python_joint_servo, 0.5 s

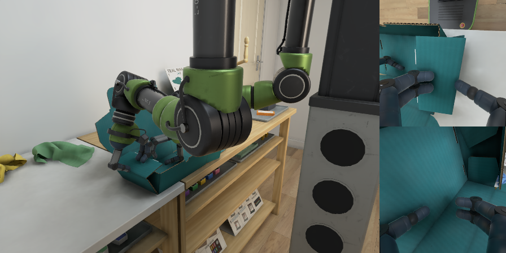R joints -22 -7 92 1 -84 -41, 435 -12 25, 32 59 -74, 34 66 67, 42, tips 0 -30 129, 12 29 131, -12 29 131. L joints -18 -8 106 -24 -104 -77, 391 128 76, 0 -27 -96, 2 96 -27, 34, tips 0 28 127, 12 -23 129, -12 -23 130. Torso joints 757. Base. Camera -161 576 436, 58 -75 -32, -79 -61 -1
right.servo_j([-0.380, -0.114, 1.606, 0.015, -1.458, -0.709])
right.gripper.move(0.042)
right.move_thumb(0.000, -0.030, 0.129)
right.move_index(0.012, 0.029, 0.131)
right.move_middle(-0.012, 0.029, 0.131)
left.servo_j([-0.319, -0.147, 1.848, -0.424, -1.808, -1.348])
left.gripper.move(0.034)
left.move_thumb(0.000, 0.028, 0.127)
left.move_index(0.012, -0.023, 0.129)
left.move_middle(-0.012, -0.023, 0.130)
torso.move(0.757)
base.move(0.000, 0.000, 0.000)

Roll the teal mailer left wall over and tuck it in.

right.servo_j([-0.373, -0.118, 1.578, 0.033, -1.419, -0.716])
right.gripper.move(0.059)
right.move_thumb(0.000, -0.049, 0.134)
left.servo_j([-0.154, -0.188, 1.863, -0.295, -1.713, -1.473])
left.gripper.move(0.037)
left.move_thumb(0.000, 0.030, 0.129)
left.move_index(0.012, -0.025, 0.131)
left.move_middle(-0.012, -0.024, 0.130)
torso.move(0.756)
